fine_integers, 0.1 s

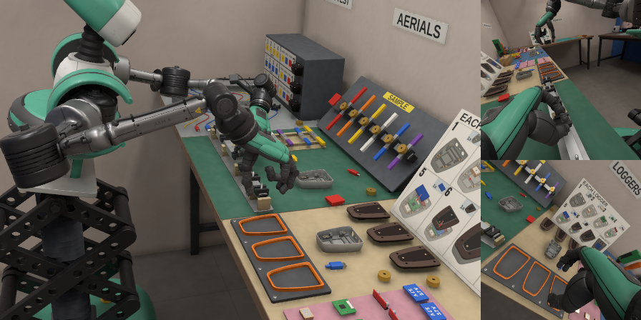R 397 -502 173, 0 0 -100, 100 2 0, 51, tips 16 14 124, 24 79 125, 6 80 125, -10 40 66, -21 39 60. L 466 -80 65, -51 -14 -85, 4 98 -19, 10, tips 14 -32 124, 21 -47 120, 8 -66 125, -10 -43 56, -22 -42 51. Base. Camera 64 -1384 670, 27 86 -42, 96 -28 4
39659,-50203,17262,21959,22452,-37,5077,1550,1357,12418,2379,7903,12530,646,7963,12505,-977,4031,6579,-2143,3891,5957,46563,-8041,6490,-1165,-26011,2355,1007,1416,-3173,12380,2125,-4733,11968,835,-6628,12465,-997,-4332,5575,-2180,-4165,5106,0,0,0

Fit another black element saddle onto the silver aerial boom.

39705,-50212,17233,21963,22456,-42,5064,1563,1416,12438,2384,7917,12530,643,7969,12501,-979,4035,6580,-2160,3889,5932,46667,-8170,6155,-1051,-26019,2385,0,1569,-5379,11578,2148,-5123,12156,561,-4510,11470,-1015,-4360,5550,-2144,-4163,5111,-3,-10,2
